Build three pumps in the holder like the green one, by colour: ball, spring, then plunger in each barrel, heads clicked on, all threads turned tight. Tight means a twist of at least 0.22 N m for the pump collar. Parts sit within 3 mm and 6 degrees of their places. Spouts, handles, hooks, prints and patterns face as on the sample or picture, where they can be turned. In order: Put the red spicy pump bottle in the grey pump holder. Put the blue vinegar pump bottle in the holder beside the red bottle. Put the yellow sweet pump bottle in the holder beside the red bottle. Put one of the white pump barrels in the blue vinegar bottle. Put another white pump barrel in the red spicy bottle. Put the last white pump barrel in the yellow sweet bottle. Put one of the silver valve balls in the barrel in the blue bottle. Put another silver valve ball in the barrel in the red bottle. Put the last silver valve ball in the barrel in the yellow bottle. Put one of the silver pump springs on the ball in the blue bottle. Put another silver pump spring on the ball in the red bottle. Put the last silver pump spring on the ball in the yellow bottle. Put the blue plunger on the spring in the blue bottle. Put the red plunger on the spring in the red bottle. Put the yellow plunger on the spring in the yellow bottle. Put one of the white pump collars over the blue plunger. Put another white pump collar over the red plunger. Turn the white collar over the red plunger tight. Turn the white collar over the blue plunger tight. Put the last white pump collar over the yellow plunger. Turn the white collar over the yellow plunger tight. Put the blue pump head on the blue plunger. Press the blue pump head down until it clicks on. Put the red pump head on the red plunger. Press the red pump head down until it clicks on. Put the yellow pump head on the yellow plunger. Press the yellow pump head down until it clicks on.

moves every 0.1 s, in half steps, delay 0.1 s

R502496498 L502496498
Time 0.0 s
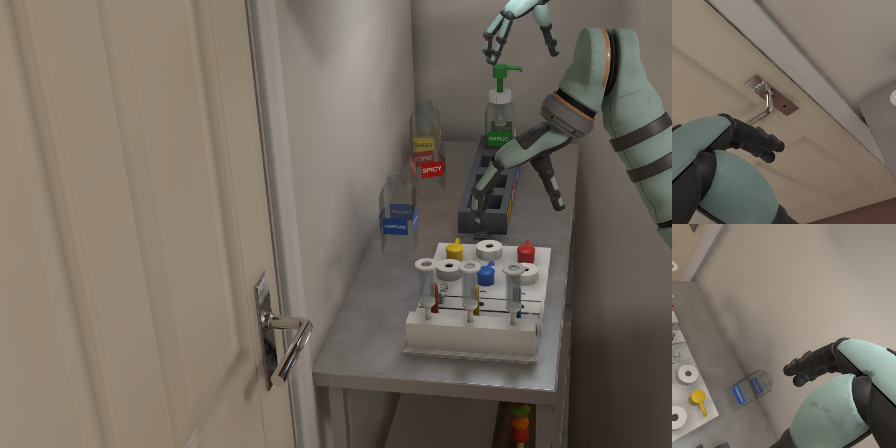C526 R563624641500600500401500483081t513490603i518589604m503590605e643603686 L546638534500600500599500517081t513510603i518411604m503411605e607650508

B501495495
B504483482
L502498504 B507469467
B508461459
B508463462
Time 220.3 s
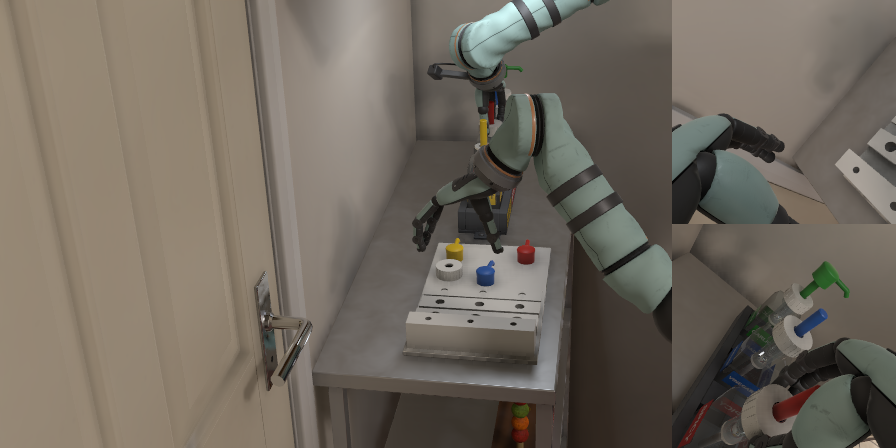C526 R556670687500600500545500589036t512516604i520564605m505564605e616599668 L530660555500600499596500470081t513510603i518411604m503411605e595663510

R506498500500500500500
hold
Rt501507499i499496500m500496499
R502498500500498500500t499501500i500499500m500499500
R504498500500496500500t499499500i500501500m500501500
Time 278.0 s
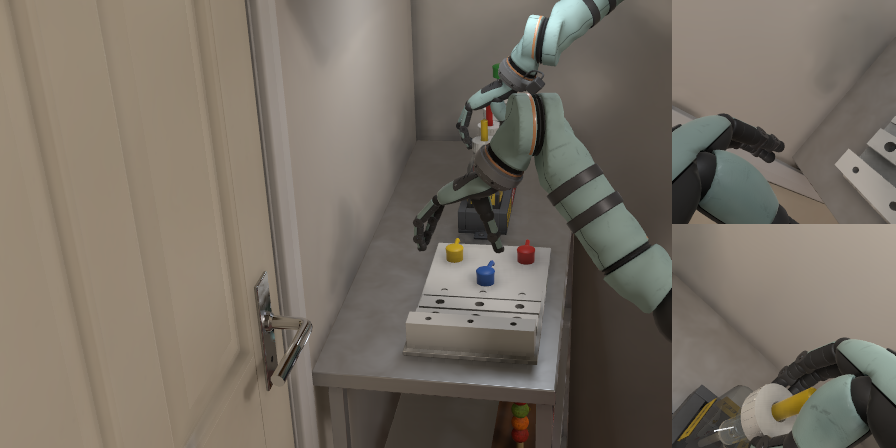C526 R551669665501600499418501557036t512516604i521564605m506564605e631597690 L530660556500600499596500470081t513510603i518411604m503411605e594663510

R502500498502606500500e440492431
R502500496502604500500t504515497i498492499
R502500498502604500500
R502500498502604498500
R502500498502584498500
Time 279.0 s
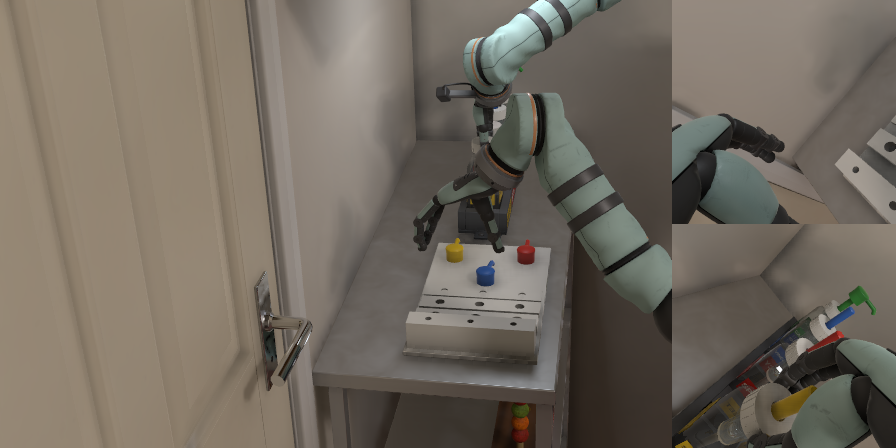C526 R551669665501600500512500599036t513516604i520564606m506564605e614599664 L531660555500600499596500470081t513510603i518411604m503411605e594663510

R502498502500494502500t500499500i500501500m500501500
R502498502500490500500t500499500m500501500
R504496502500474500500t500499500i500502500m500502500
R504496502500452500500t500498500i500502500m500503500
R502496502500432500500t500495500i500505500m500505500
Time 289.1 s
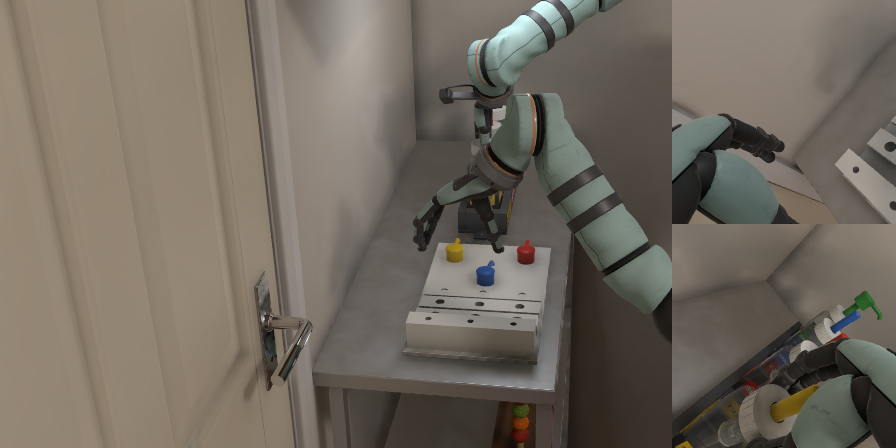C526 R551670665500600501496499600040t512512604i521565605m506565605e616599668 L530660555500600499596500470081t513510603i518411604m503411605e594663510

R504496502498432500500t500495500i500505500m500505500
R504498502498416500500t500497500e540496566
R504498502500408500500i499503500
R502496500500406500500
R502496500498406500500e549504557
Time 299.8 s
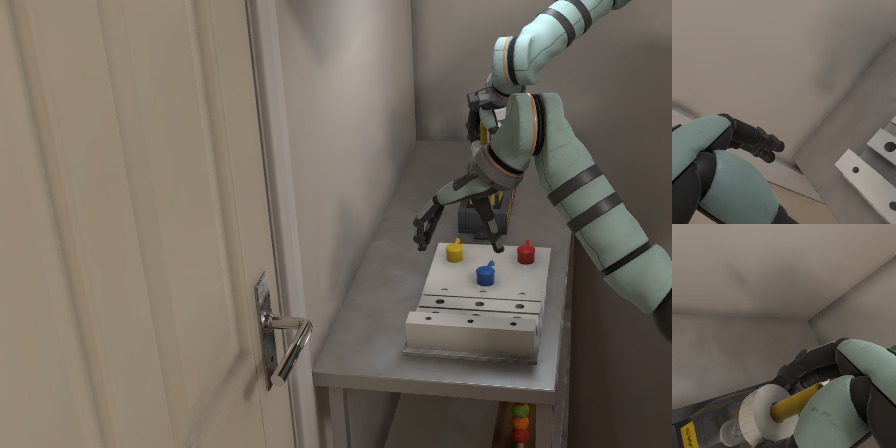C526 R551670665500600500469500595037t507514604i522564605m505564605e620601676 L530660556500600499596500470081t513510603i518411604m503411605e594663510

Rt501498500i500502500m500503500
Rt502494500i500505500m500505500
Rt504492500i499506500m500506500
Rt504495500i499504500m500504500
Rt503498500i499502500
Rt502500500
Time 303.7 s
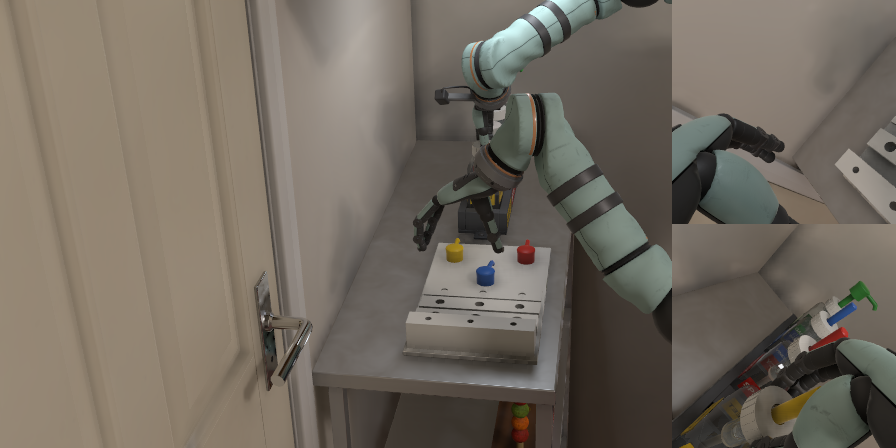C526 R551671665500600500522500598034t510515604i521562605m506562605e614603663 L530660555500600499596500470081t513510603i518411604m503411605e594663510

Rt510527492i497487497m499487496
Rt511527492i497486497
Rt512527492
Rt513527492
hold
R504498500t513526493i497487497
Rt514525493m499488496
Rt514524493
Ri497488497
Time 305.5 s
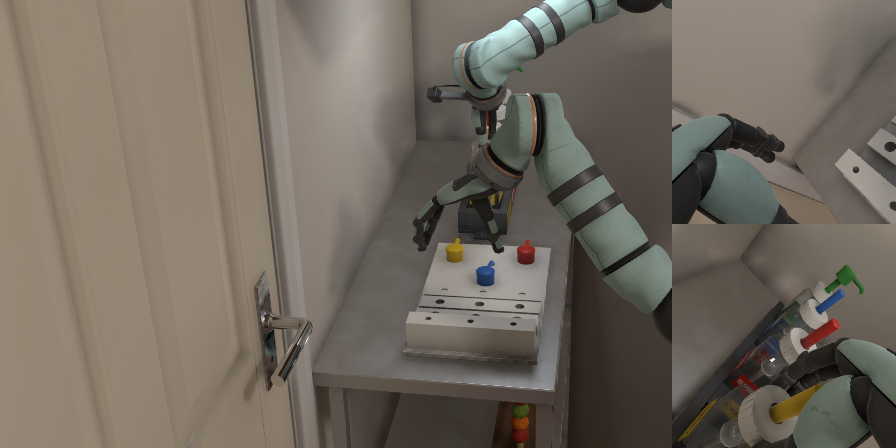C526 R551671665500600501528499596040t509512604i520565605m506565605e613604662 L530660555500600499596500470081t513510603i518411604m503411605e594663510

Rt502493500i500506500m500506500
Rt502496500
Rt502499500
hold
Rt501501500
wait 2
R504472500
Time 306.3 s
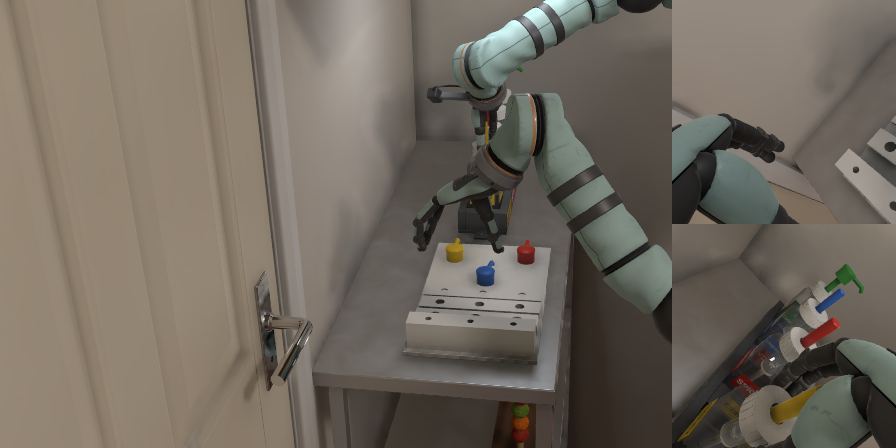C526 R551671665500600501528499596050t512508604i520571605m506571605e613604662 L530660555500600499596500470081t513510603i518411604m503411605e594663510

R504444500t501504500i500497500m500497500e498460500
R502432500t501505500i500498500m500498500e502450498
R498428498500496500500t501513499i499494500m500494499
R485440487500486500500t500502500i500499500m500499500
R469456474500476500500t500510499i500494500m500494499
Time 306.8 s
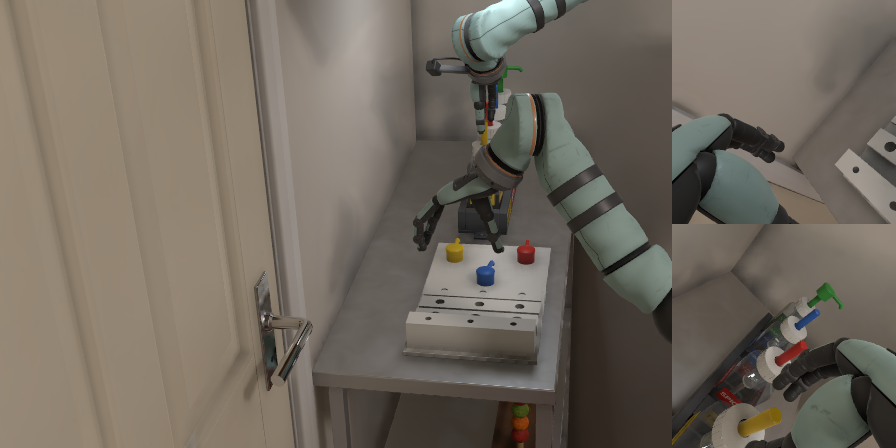C526 R549654664500600501523500597037t513516604i520566605m506566605e613592661 L530660555500600499596500470081t513510603i518411604m503411605e594663510

R468482458500468500500t500496501i501500500m499500500
R473506444500464502500i500501500m500501500
R481520441502464502500i500502500
R487526445502464502500t500497500
R491530449500464502500
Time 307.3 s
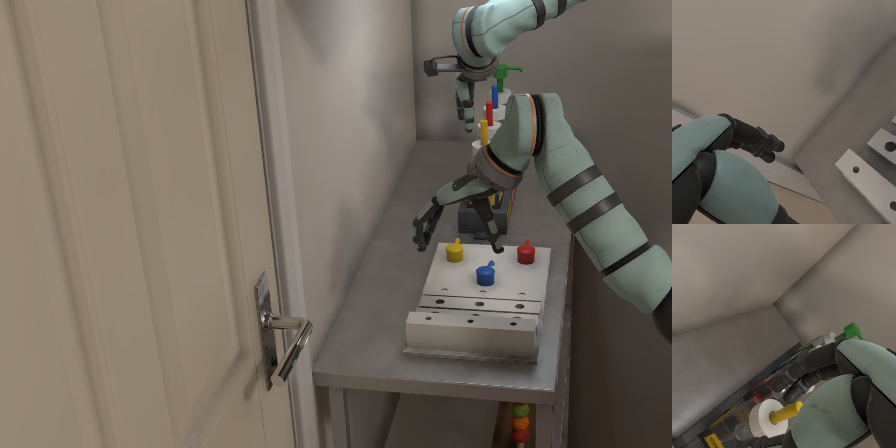C526 R542656651500600502494498600041t513513605i520566605m506567605e611595655 L530660555500600499596500470081t513510603i518411604m503411605e594663510

R493530454500464502500
R495530454500464502500
R497532454500464500500
R498532456500464500500
R500532456500466502500
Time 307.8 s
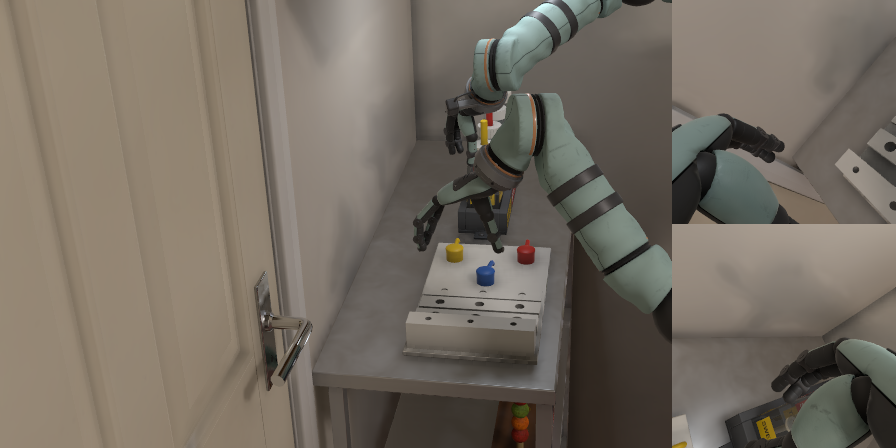C526 R539666637499600502457498590042t513512605i520566605m506567605e610600654 L530660555500600499596500470081t513510603i518411604m503411605e594663510

R500534456500466502500
R500534456500464502500
R502536456500464502500
R504536456500464502500
R507536454500464502500
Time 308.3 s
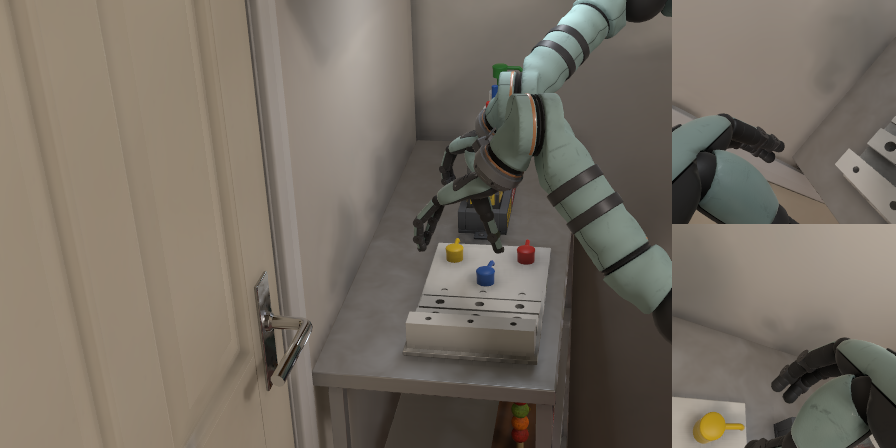C526 R538677624497600502429497570042t513512605i520566605m506567605e610607652 L530660555500600499596500470081t513510603i518411604m503411605e594663510

R509538452500464500500e499522488
R513542451500464500500e499522486
R517544453500466502500
R524536459500472502500
R530526470500478500500
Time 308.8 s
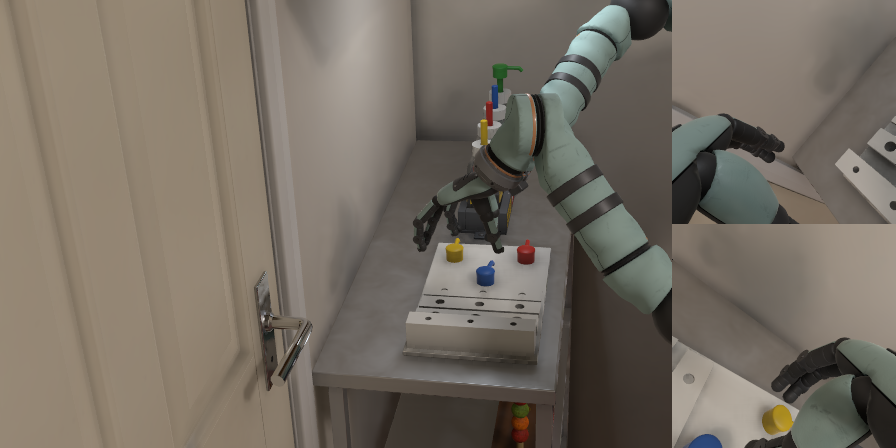C526 R542689610496600501410496544042t513512605i520566605m506567605e611613650 L530660555500600499596500470081t513510603i518411604m503411605e594663511

R521512485500486500500
hold
hold
hold
hold
hold
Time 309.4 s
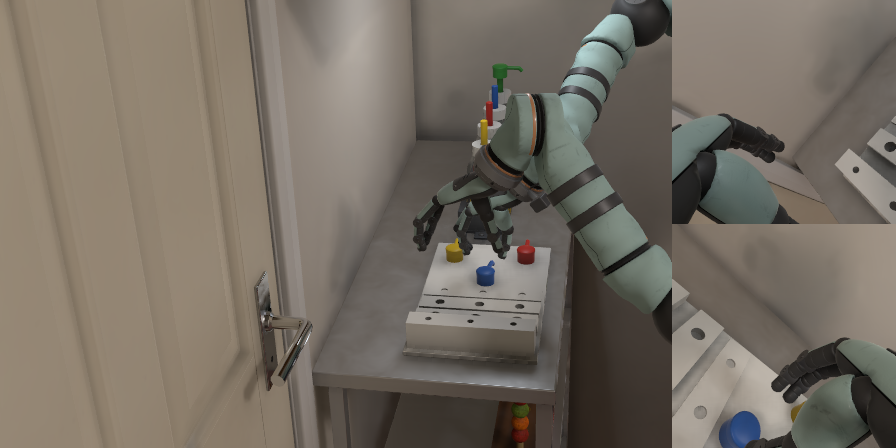C526 R544691608496600501408496538042t513512605i520566605m506567605e611614651 L530660555500600499596500470081t513510603i518411604m503411605e594663511

R502496502
hold
R502496502
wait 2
R504522500
R506544500
R504546502
R504538502
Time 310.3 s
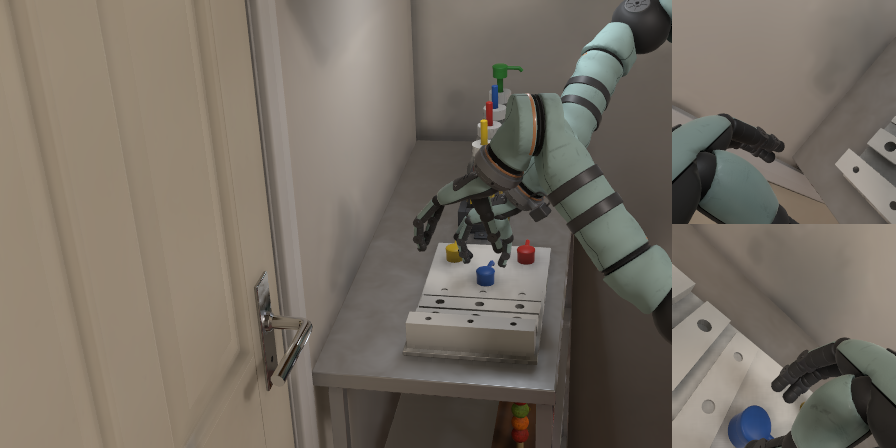C526 R544697608496600501408496538042t513512605i520566605m506567605e612620649 L530660555500600499596500470081t513510603i518411604m503411605e594663511

R504520500
hold
R502496502
Rt500503500i500497500m500498500
Rt500509500i500491500m500492500
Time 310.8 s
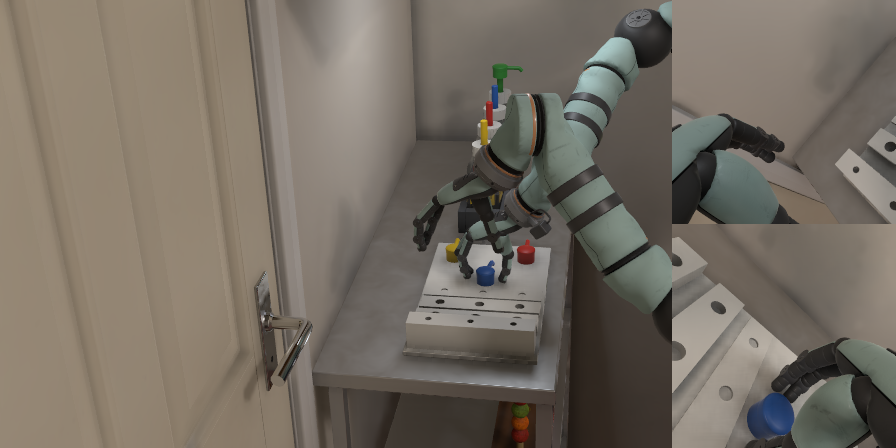C526 R544701609496600501408496538041t513513605i520566605m506566605e612622648 L530660555500600499596500470081t513510603i518411604m503411605e594663511

Rt500513500i500488500m500488500
Rt500512500i500489500m500488500
Rt500504499i500497499m500498499
Rt501513496i499494498m499497498
Rt502523491i498490496m499493496
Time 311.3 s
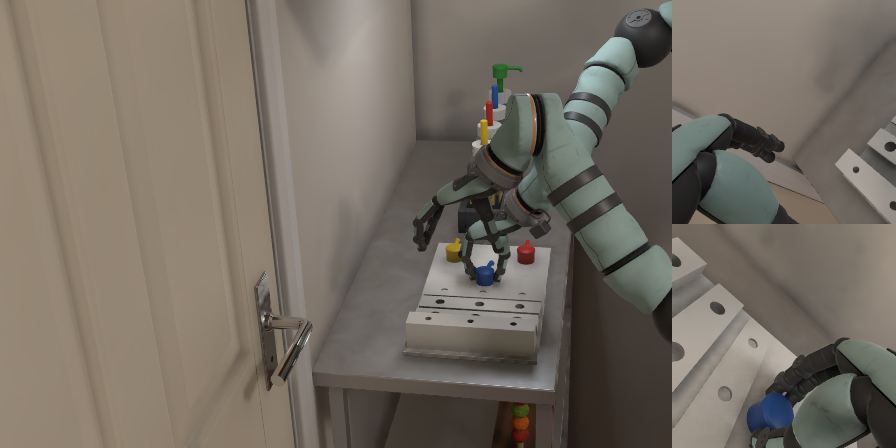C526 R544701609496600501408496538022t513523604i521557605m505557605e612622648 L530660555500600499596500470081t513510603i518411604m503411605e594663511

Rt503525490i498487496m499490496
Rt503525490i498484495m500488495
Rt503524491m500488496
Rt503520493i497486496m500490497
Rt502516495i497489497m500492498
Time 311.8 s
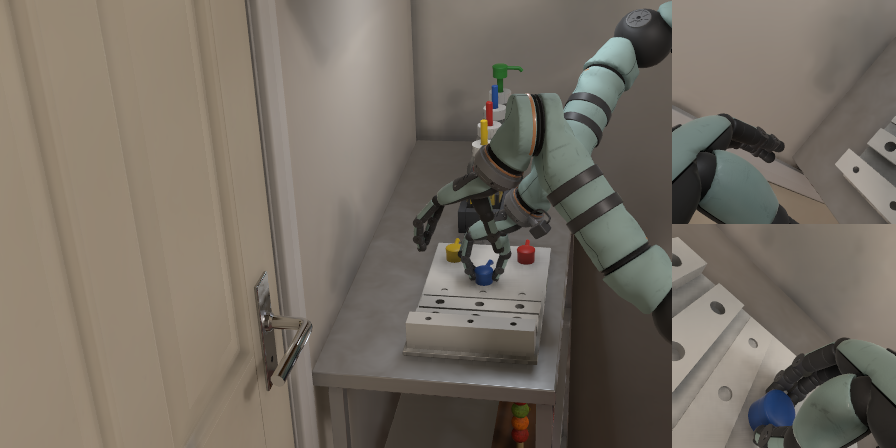C526 R544701609496600501408496538020t512524604i521556605m505556605e612622648 L530660555500600499596500470081t513510603i518411604m503411605e594663511

Rt502517495
R504492500
R510470503502504502500e496476506
R516444507502510502500e493458516
R525426523500518500500t502520494e496446532
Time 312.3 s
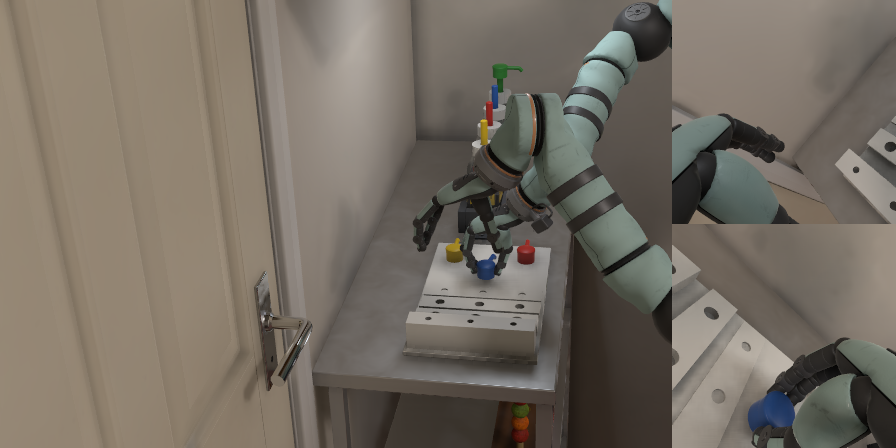C526 R546695609495600502409494541021t513523604i520556605m505556605e611617650 L530660555500600499596500470081t513510603i518411604m503411605e594663511

R534416542498526498500t503522492i499487496m499491496
R535418562500532498500t503524491i498486496m499490496
R534428574500534498500t503525490i498485495
R530436580500536498500
R527444584500536498500
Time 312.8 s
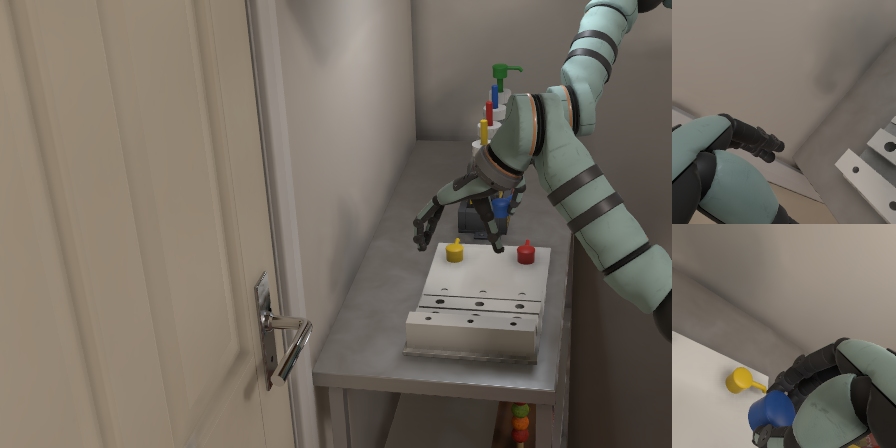C526 R554674628496600503427495568020t513524604i521556605m504556605e614601664 L530660555500600499596500470081t513510603i518411604m503411605e594663510

R525450586500536500500e520450539
R523454587500538500500e522454537
R521456587502538498500
R519460587502536498500
R517462589500536498500
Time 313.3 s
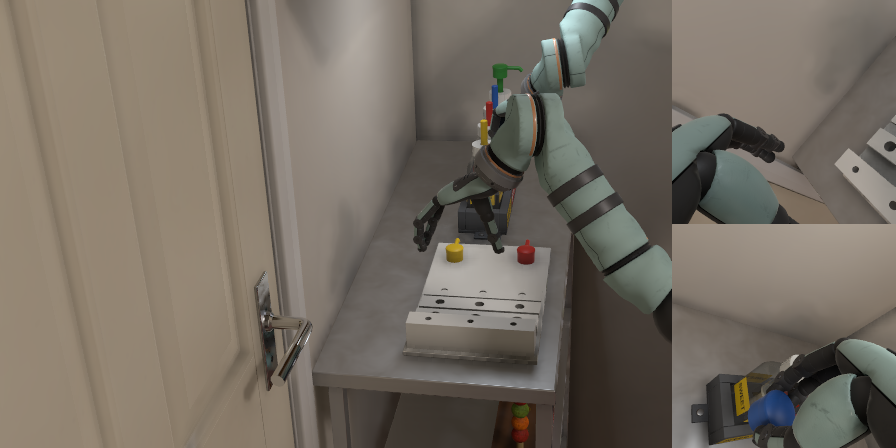C526 R559663649497600504451495587020t513524604i521556605m504556605e621589675 L530660555500600499596500470081t513510603i518411604m503411605e594663511

R517466589500536498500
R517468591500536500500
R515468591500536500500t502521492i497486495m501491496
R515468593502536500500t502517495i498488497m501493498
R513470597502536500500i498489497
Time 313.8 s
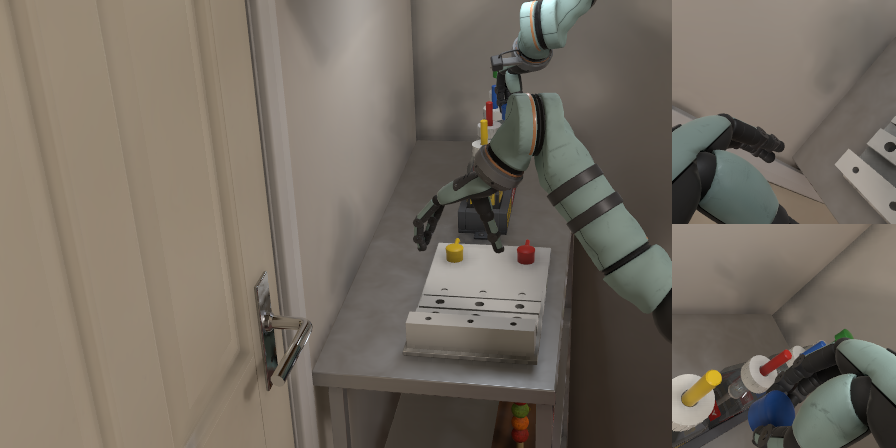C526 R563655675499600504484496599020t513523604i520556605m506556605e628583683 L530660556500600499596500470081t513510603i518411604m503411605e594663510

R508470599500536500500
R506472601500534500500t502518494
R502474600502532500500t502519494m499493497
R497478596502528500500t502522492i498487496m499491496
R486484573502520500500t503524491i498486495m500490496
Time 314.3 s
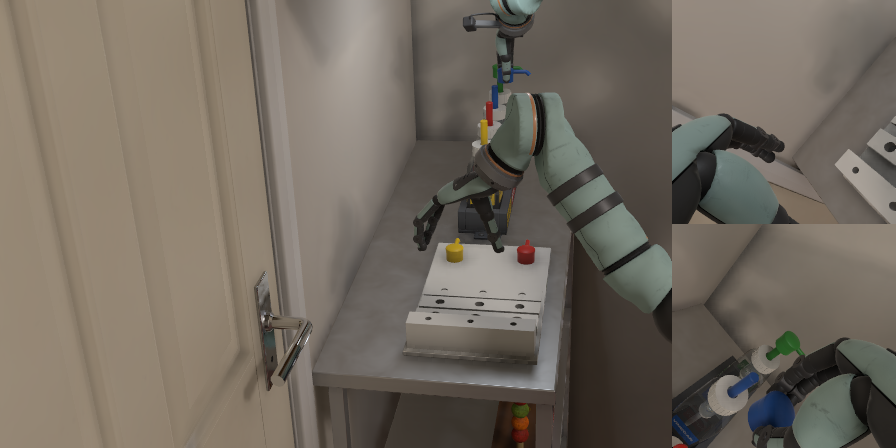C526 R564648703500600504516496599020t513523604i520556605m505556605e632583687 L530660556500600499596500470081t513510603i518411604m503411605e594663510

R481490547502514500500t503525490i498485495m500490496
R487494521502508500500
R496498504
R502498498
hold
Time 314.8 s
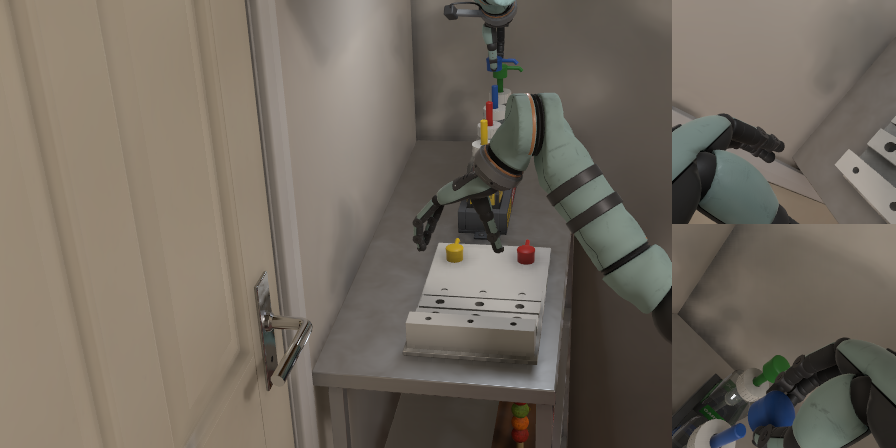C526 R561648709501600505523495597020t513523604i520556605m505555605e629587685 L530660556500600499596500470081t513510603i518411604m503411605e594663510

hold
hold
R502498496
hold
hold
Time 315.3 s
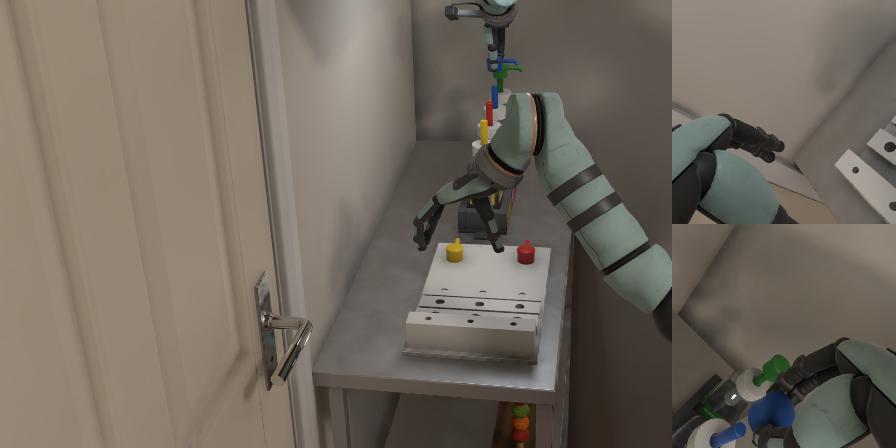C526 R561648709501600505523495597020t513523604i520556605m505555605e629586685 L530660556500600499596500470081t513510603i518411604m503411605e594663510

hold
R502516498
R502536498
R502538500
R502532500
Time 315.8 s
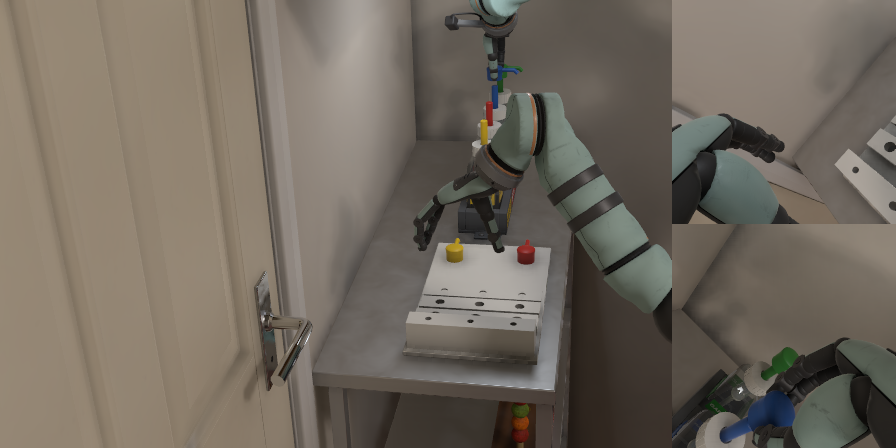C526 R561654709501600505523495597020t513523604i520556605m505555605e628590685 L530660556500600499596500470081t513510603i518411604m503411605e594663510

R504524498
R504520498
R504516500
hold
hold
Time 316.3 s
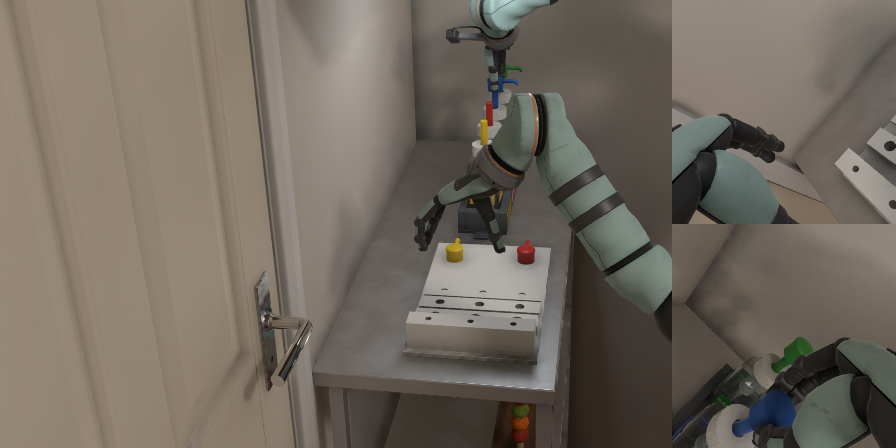C526 R561658709501600505523495597020t513523604i520556605m505555604e627592684 L531660555500600500596500470081t513510603i518411604m503411605e594663511

R500502500
R502496500t502519494i498489496m500493497
R502496500t501507498i499496499m500497499
Rt500499500i500501500m500501500
R504496498t500499500i500501500
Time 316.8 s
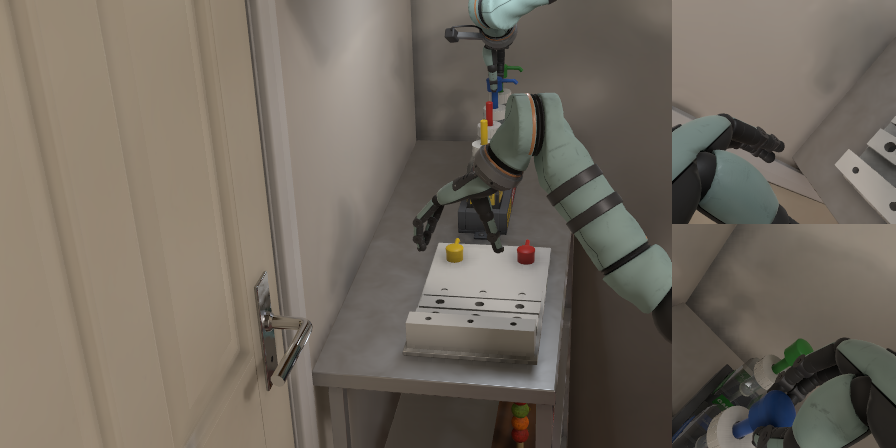C526 R561657709501600505523495597022t513522604i520557605m505556605e627592684 L530660556500600499596500470081t513510603i518411604m503411605e594663511

Rt500499500i500502500m500502500
Rt500498500i500502500m500502500
Rt500497500i500503500m500503500
hold
Rt500498500
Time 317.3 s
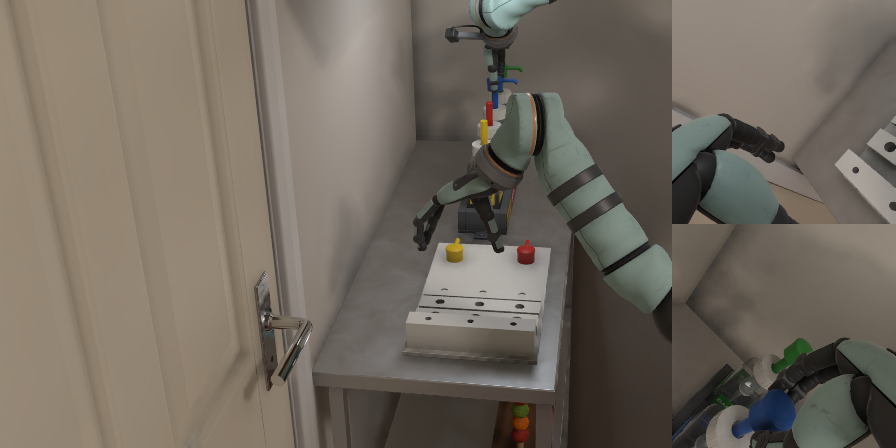C526 R561657709501600505523495597029t512519604i520561605m505560605e627592685 L530660556500600499596500470081t513510603i518411604m503411605e594663510

R502488498
R502478498
R502470496
R503468490m500501501
R499478478502500500500
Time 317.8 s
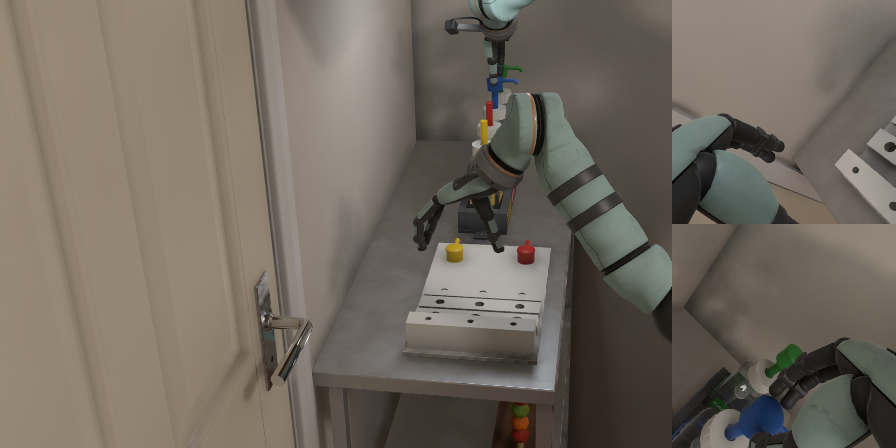C526 R561652708501600505523495597031t512518604i520561605m505561605e628589684 L530660556500600499596500470081t513510603i518411604m503411605e594663510

R496488472504500498500
R497494480
hold
R502496498
hold
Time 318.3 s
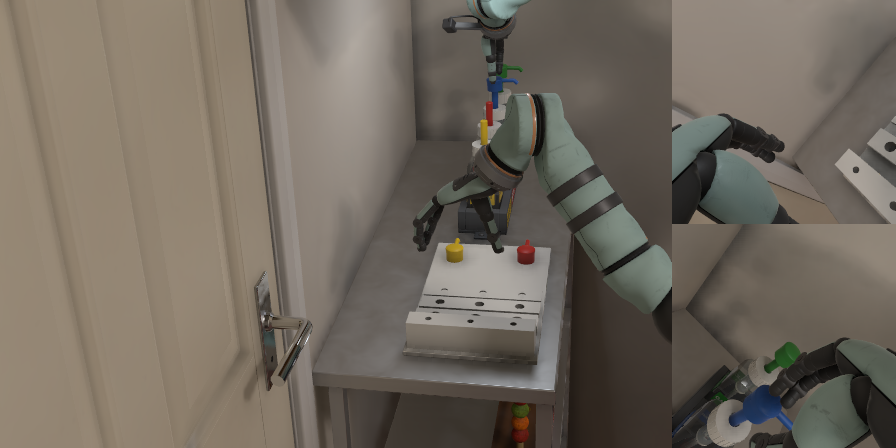C526 R559651704502600507523493597031t512518604i520561605m505561606e626588682 L530660555500600499596500470081t513510603i518411604m503411605e594663510

hold
hold
R502504500
R502508502
R504508502
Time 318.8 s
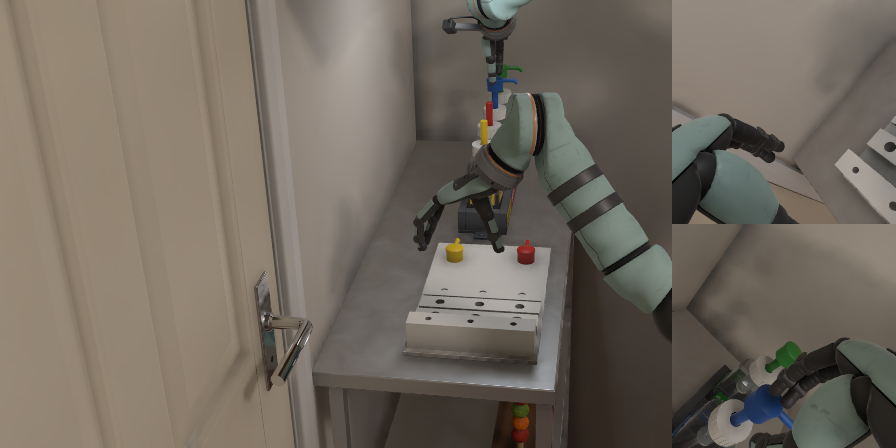C526 R559652704502600507523493597031t512518604i520561605m505561606e626589682 L530660556500600499596500470081t513510603i518411604m503411605e594663510

R504508500
R504506498
R502508498
R502514498
R502520500
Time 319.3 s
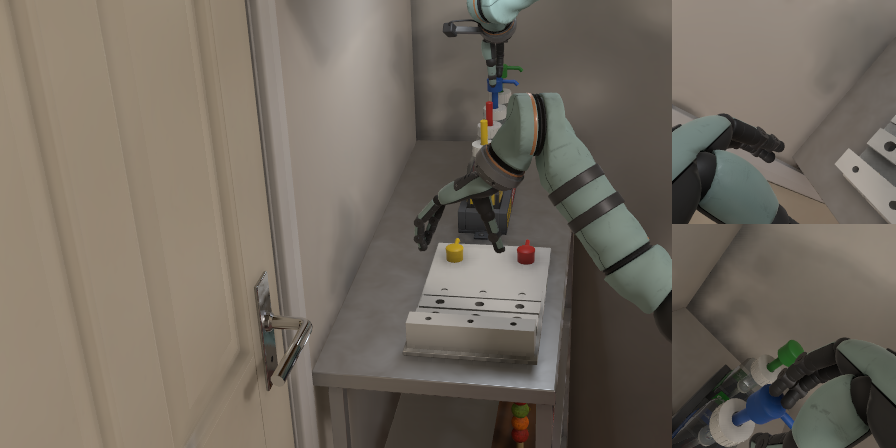C526 R560653704501600507523492597030t512518604i520561605m505560605e626590682 L531660555500600499596500470081t513510603i518411604m503411605e594663511

R504524502
R504528500
R502532500
R502536502
R502538502m500501502
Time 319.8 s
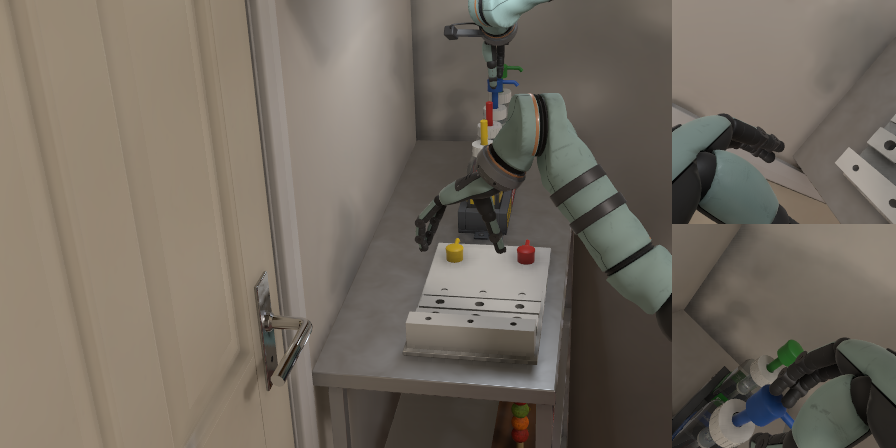C526 R560654704501600510523490597032t512518604i520562605m505561604e625591682 L531660555500600500596500470081t513510603i518411604m503411605e594663511

R500532502494500500500i499498500
R502524502
Ri500498501
Ri500498501m500502503
R500520502
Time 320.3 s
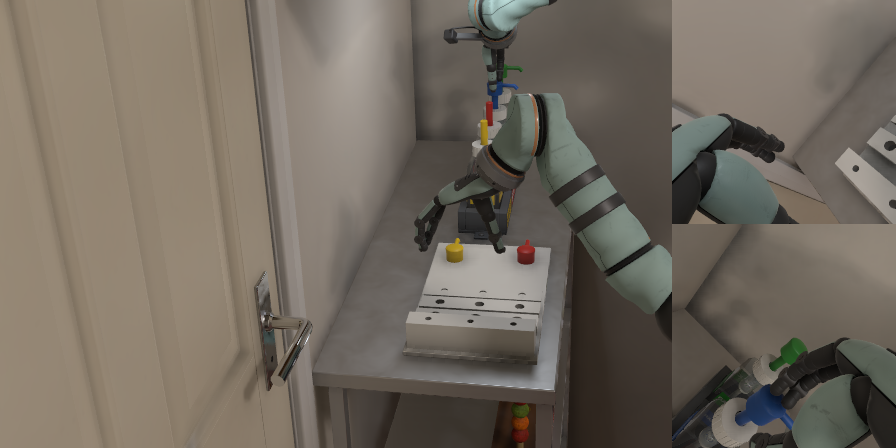C526 R560655704501600510523490597031t512518604i520562605m505561604e625591682 L531660555500600500596500470081t513510603i518411604m503411605e594663511

R498516502m500502503
R496514502i500497501
R496512502i500497500
Rm501503503
hold
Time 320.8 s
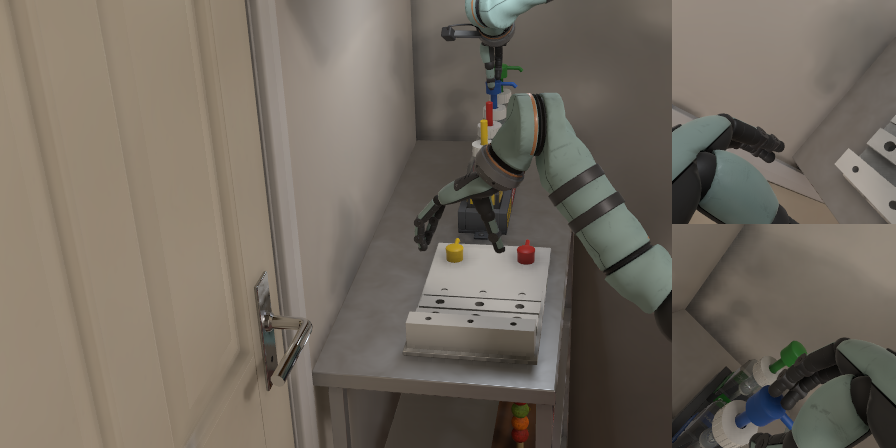C526 R559654705502600509523491597030t512518604i520561606m505560605e624591681 L531660555500600499596500470081t513510603i518411604m503411605e594663511

R504512498m501504502
R506508496
R506504498i500498499
R506500498m501504502
R504496498
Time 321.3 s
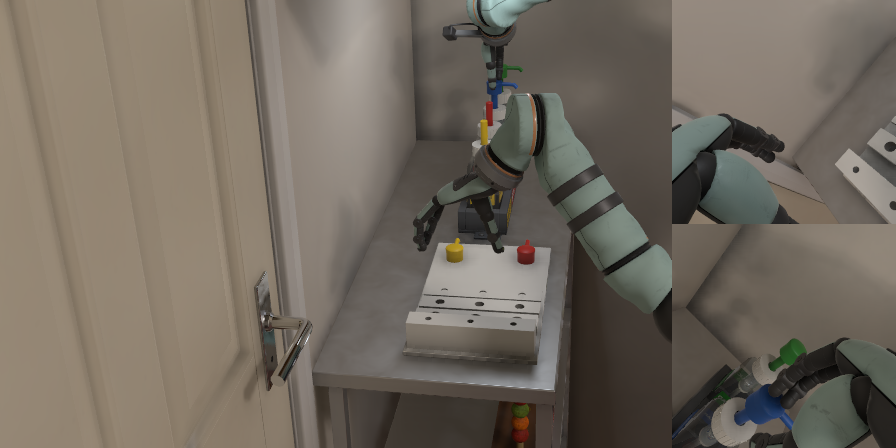C526 R560654704502600508523492597030t512518604i520559605m506562606e626590682 L530660555500600499596500470081t513510603i518411604m503411605e594663511

R504494498i500501500
R508490494i500502500
R513488491t500497500i500504500m500502499
R519484483t500494500i500507500m499503498
R523482477
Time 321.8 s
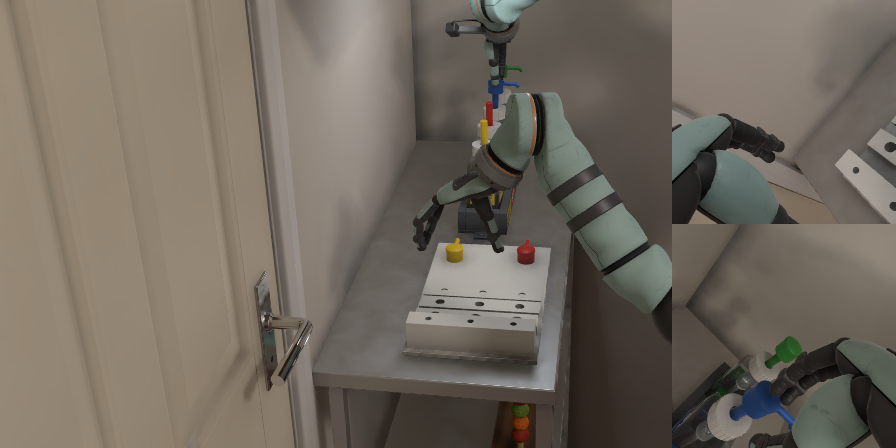C526 R562652702501600507523493597037t512515604i520563605m506565606e627587684 L530660556500600499596500470081t513510603i518411604m503411605e594663511

R517486485i500503500
R508494494
hold
hold
R501484486500492500500
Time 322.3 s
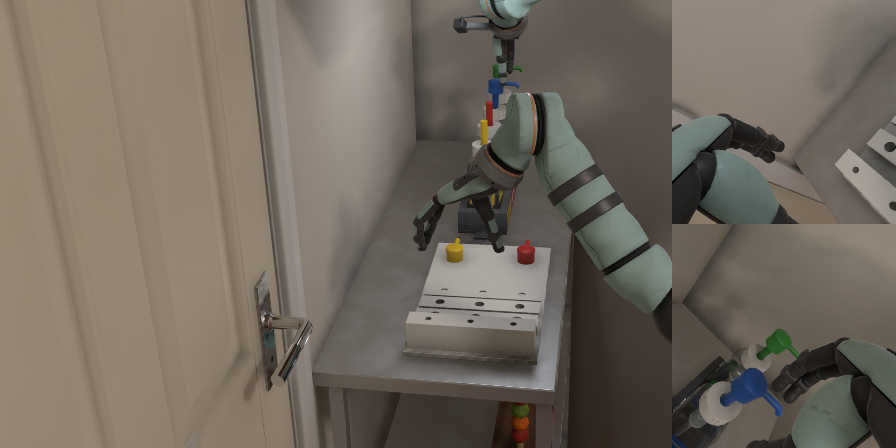C526 R564650700501600507523493597042t512512604i520566605m505567605e629585684 L530660556500600499596500470081t513510603i518411604m503411605e594663511

R502472470500482500500
R505482450500474500500
R504498434500468500500
R502508430498464500500
R502514434498464498500
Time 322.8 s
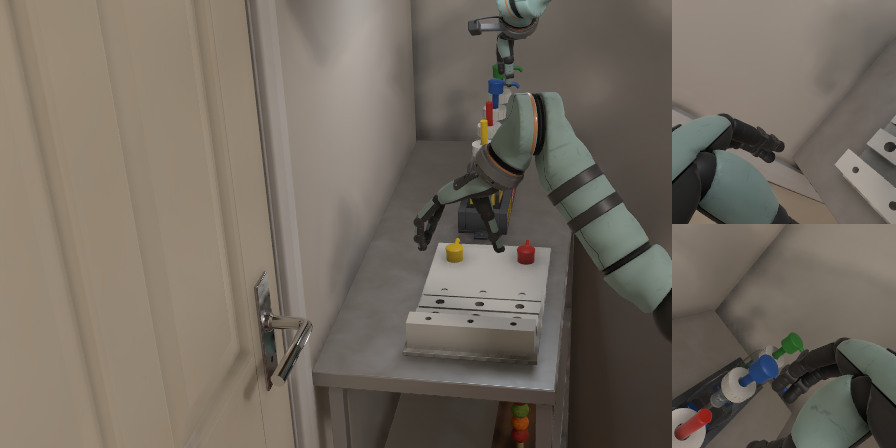C526 R563648684499600507493493600042t512512604i520566605m505567605e631581685 L530660555500600499596500470081t513510603i518411604m503411605e594663510

R501518440498466498500
R501518444498464500500
R503518444498464500500
R503520446500464500500
R503520448500464500500
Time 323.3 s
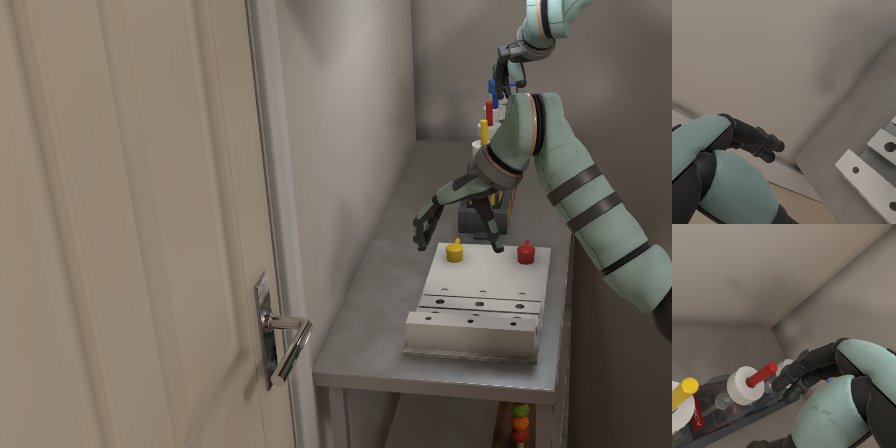C526 R563655668498600507459493591042t512512604i520566605m505567605e630583685 L530660556500600499596500470081t513510603i518411604m503411605e594663511

R503520448498464500500
R501522450498464500500
R501524452498464500500
R503524452498466500500
R503524452500466500500
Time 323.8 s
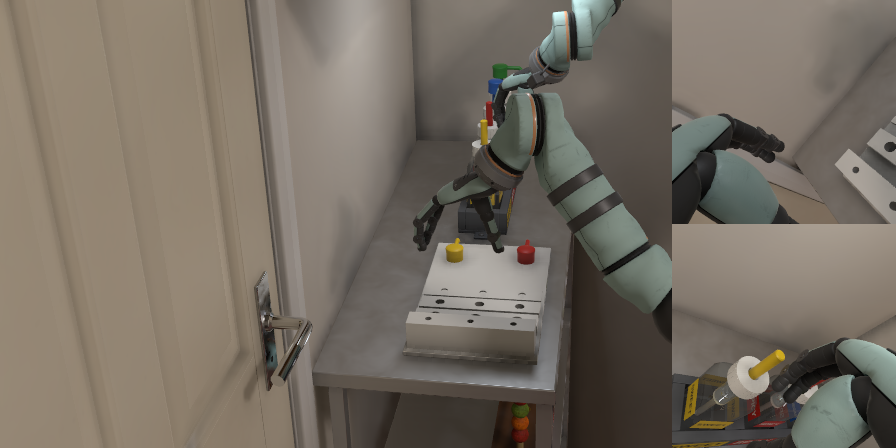C526 R563661655497600505433494574042t512512604i520566605m505567605e629589685 L530660556500600499596500470081t513510603i518411604m503411605e594663511

R503524452500464500500
R503526452498464500500
R503528454498464500500
R503530454498464500500
R503532452498464500500
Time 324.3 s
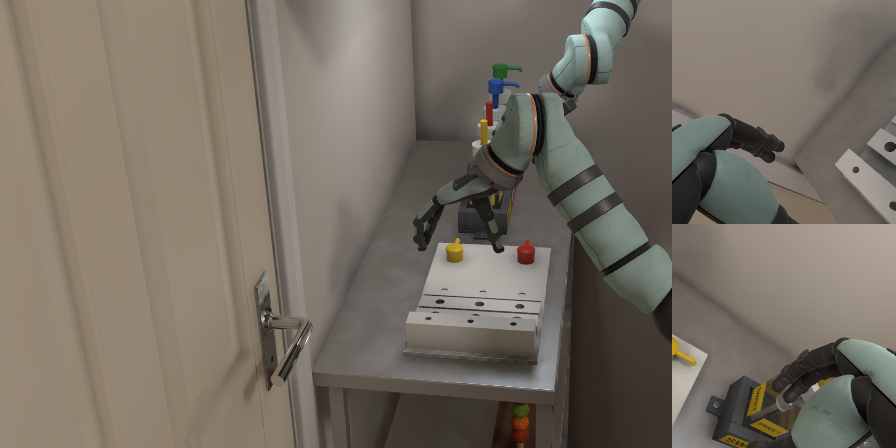C526 R563670641496600503410495544042t512512604i520566605m505567605e627596685 L530660556500600499596500470081t513510603i518411604m503411605e594663511

R503532454500464502500
R503536454500464502500e491528489
R503542454498464500500
R501548454498464500500
R500552458498466500500
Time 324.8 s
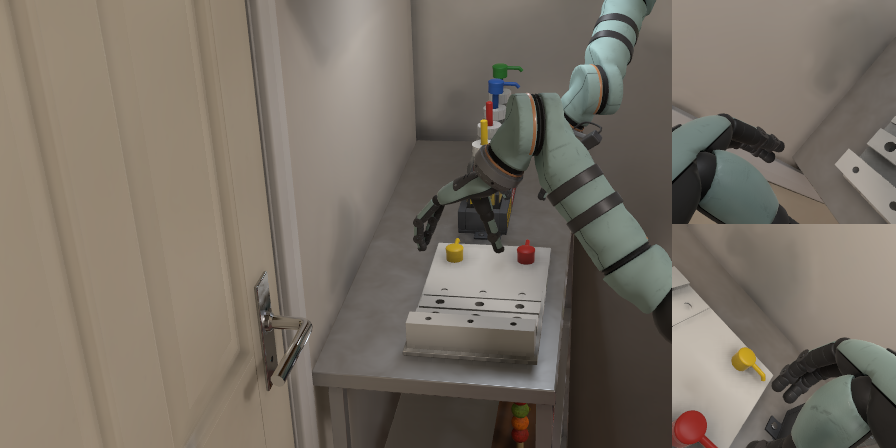C526 R563683627495600501401495510042t512512604i520566605m505567605e624605682 L530660555500600499596500470081t513510603i518411604m503411605e594663511

R504552470498470500500
R503544484500476500500
R502524494500486500500
hold
hold
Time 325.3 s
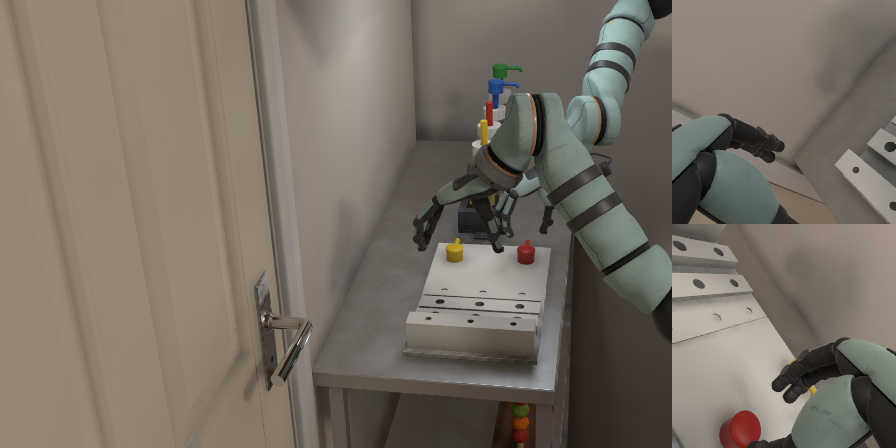C526 R563691624496600500400496495042t512512604i520566605m505567605e624612680 L530660556500600499596500470081t513510603i518411604m503411605e594663511

R502498500
R502502500
R502522500
R502540500e499530490
R502542500e499530488
